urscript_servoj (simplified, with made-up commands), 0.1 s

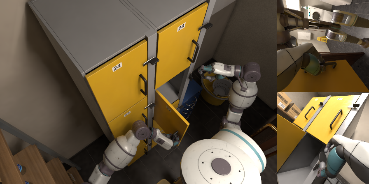R joints 24 29 51 134 94 -95 -17, 427 -401 373, 55 42 -72, 55 47 69, 25, tips 23 27 133, 25 89 135, 9 55 81. L joints 57 37 -59 136 108 -73 -107, 285 -86 169, 3 -74 -67, 100 5 -1, 0, tips 20 -52 152, 30 -64 155, 6 -59 151. Torso joints 553. Camera 87 263 1442, 39 -26 -88, -60 -80 -4
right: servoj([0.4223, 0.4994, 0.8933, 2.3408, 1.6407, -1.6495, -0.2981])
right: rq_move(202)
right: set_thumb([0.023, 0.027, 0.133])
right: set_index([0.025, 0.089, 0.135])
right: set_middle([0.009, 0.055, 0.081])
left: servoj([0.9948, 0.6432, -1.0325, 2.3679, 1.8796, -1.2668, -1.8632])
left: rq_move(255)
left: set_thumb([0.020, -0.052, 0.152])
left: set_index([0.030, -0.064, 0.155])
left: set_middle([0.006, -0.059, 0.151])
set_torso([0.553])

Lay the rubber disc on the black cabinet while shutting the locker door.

right: servoj([0.4358, 0.5419, 0.8919, 2.2281, 1.6070, -1.6389, -0.3824])
right: rq_move(234)
right: set_thumb([0.023, 0.030, 0.132])
right: set_index([0.025, 0.085, 0.134])
left: servoj([1.0016, 0.6391, -1.0350, 2.3653, 1.8799, -1.2735, -1.8606])
left: set_thumb([0.025, -0.081, 0.138])
left: set_index([0.028, -0.033, 0.139])
left: set_middle([0.005, -0.068, 0.157])
